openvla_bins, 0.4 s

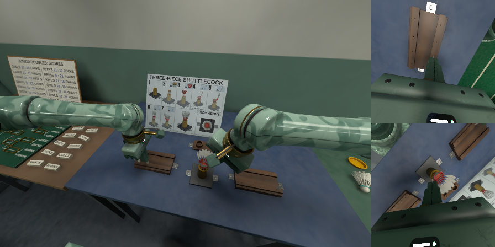R 90 126 403, -25 58 78, -72 -65 25, 0. L -162 139 494, 4 76 65, -20 64 -74, 0. Base. Camera 1353, 0 -75 -66

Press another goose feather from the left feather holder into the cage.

129 127 127 126 128 128 35 128 126 127 128 128 128 0 128 128 128
